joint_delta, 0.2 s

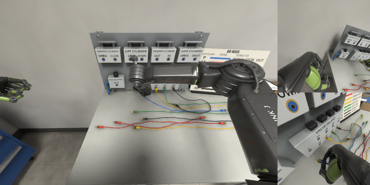R joints 103 15 -100 94 -112 86 -17, 558 -2 972, 39 45 -80, 38 -87 -30, 0, tips 18 36 106, 19 57 109, 7 45 63, -10 42 56, -22 42 51. L joints -22 74 53 98 -65 72 -152, 406 432 1088, 14 -78 -62, -98 -17 -1, 15, tips 17 -25 107, 17 -68 108, 6 -44 74, -10 -40 66, -21 -39 60. Torso joints 363. Base. Camera 106 2 1341, 76 -1 -65, -2 -100 0

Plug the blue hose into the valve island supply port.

R473454504417514532597500t503523485i505478483m500500500r500500501l501499501 L500500500500500500500501t500500500i499500500m500500500l500500500 B500500500
